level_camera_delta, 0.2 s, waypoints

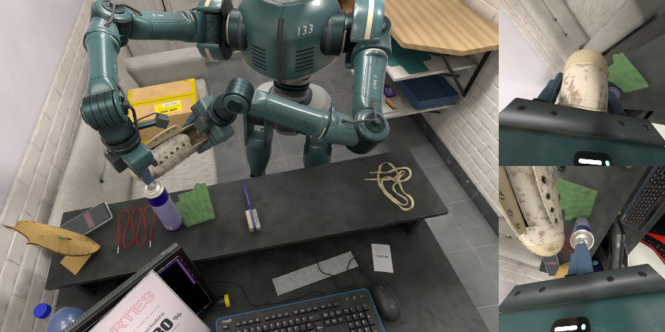R -287 555 415, 0 100 0, 72 0 -69, 0. L -201 591 570, -66 74 15, 47 56 -68, 66. Base. Camera 785, -7 79 61, 100 9 0

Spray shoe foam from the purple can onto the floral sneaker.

R500505500500500500501 L501499502502499500490 B500500500
